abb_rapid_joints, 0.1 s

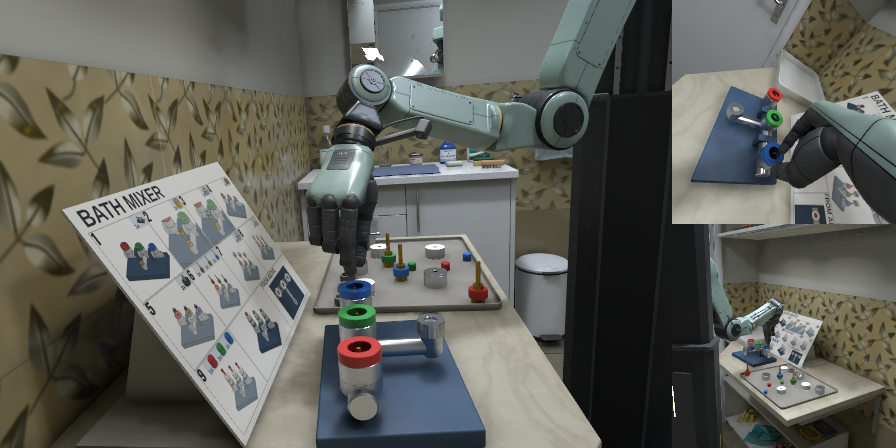R joints 37 19 88 28 -83 -49, 598 -254 131, -1 -1 -100, 97 26 -1, 6, tips 19 38 148, 21 74 150, 8 52 89, -14 49 80. Torso joints 753. Base. Camera 1104 140 337, -75 -62 -23, -63 78 -7
MoveAbsJ [36.6,19.2,88.2,27.6,-83.3,-49.3], vmax, fine, tool0;
g_MoveTo 6.4;
Set_thumb [19.3,37.5,148.4];
Set_index [21.0,73.8,149.9];
Set_middle [8.1,52.1,89.2];
Set_ring [-13.5,48.7,79.6];
Set_torso [753.3];
Set_base [0.0,0.0,0.0];

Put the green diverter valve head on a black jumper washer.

MoveAbsJ [37.7,19.1,89.0,28.9,-84.8,-49.9], vmax, fine, tool0;
g_MoveTo 6.6;
Set_thumb [19.3,37.7,148.4];
Set_index [20.9,74.7,149.3];
Set_middle [8.0,52.6,89.1];
Set_ring [-13.5,48.5,79.0];
